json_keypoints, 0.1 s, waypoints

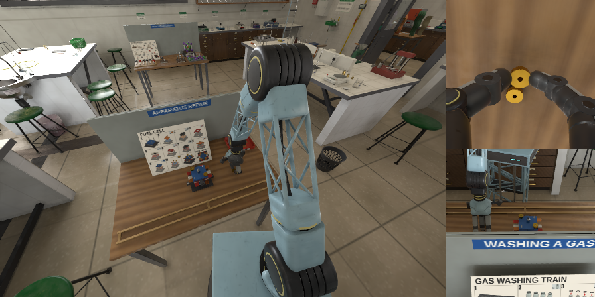R 600 107 826, 1 0 -100, 92 39 1, 19, tips 0 -23 176, 30 107 170, 0 20 178, -30 108 169. Camera 20 200 1643, 69 -2 -73, -3 -100 0
{"arm": {"points": [599.1, 107.0, 945.9, 581.9, 99.5, 825.8, 617.9, 114.7, 826.0], "thumb": [0.0, -22.7, 175.8], "index": [30.3, 107.0, 170.1], "middle": [0.0, 19.6, 178.1], "ring": [-30.3, 107.8, 169.5]}}

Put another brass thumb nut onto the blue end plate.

{"arm": {"points": [620.7, 150.0, 989.1, 612.2, 140.9, 869.1, 629.1, 158.9, 869.1], "thumb": [0.0, -14.4, 173.0], "index": [30.3, 99.0, 175.1], "middle": [0.0, 7.6, 174.1], "ring": [-30.3, 97.8, 175.8]}}
